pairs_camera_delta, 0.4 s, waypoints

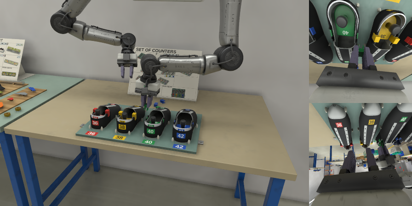R -136 -139 1184, -2 98 -21, 100 2 -3, 30. L -34 1 1041, -8 91 41, -96 -19 23, 14. Base. Camera 538, 2 -92 -39

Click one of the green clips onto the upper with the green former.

R: position x=+3 y=-1 z=+8 rotation rx=+5.8 ry=+32.0 rz=+11.7 | L: position x=+5 y=+28 z=-13 rotation rx=-0.8 ry=-0.6 rz=-4.6 grip=-14
